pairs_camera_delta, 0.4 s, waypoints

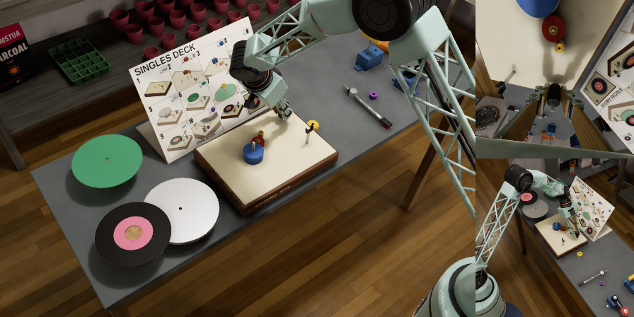R 145 -158 1563, 36 30 88, -68 -57 47, 32. Camera 1207, 1 -64 -76

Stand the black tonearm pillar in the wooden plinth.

position x=+0 y=+12 z=+15 rotation rx=+0.0 ry=+0.2 rz=+0.0 grip=-6
